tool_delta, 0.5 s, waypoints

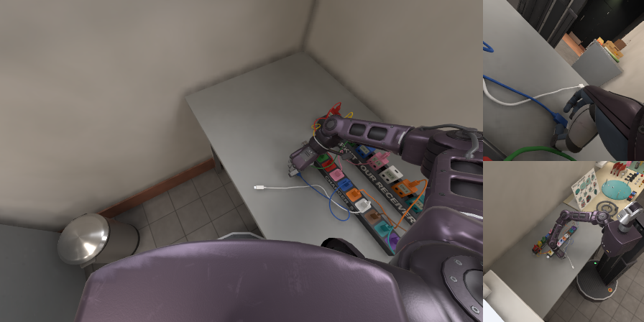R 197 627 274, -2 100 -1, -85 -3 -53, 14, tips 14 21 91, 14 58 92, 6 37 63, -8 34 55, -18 33 50. Base. Head 0 63. Camera 1433, 0 89 45, 100 0 0

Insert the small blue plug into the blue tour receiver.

R499500510500500500499t500500500i499500500m500500500r500500500l500500500 B500500500 E501500
